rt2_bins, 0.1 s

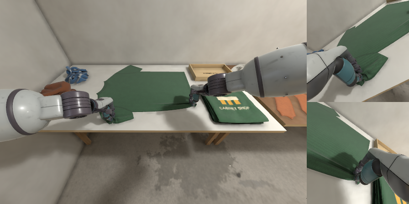R 724 -253 21, 3 0 -100, 100 0 3, 0, tips 21 46 154, 31 62 155, 4 59 154. L 611 239 21, 3 0 -100, -100 0 -3, 0, tips 22 -39 152, 30 -58 153, 6 -54 151. Base. Head 0 45. Camera 241 0 501, 71 0 -71, 0 -100 0

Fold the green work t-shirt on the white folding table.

0 128 128 129 128 129 128 255 128 128 128 128 128 128 128 128 128 128 128 130 128 129 128 255 128 128 128 128 128 128 128 128 128 128 128 128 128 128
